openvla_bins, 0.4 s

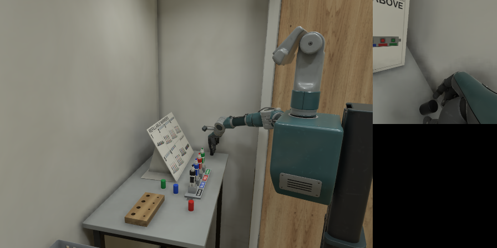R 164 162 1635, 0 97 26, -28 -25 93, 23, tips 15 20 124, 15 73 125, 6 44 74, -10 41 66, -22 39 60. Base. Camera 617, 1 -97 -26

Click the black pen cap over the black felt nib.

127 129 128 128 128 128 50 128 132 128 128 125 128 128 128 128 128 128 128 128 128 128 128 128 128
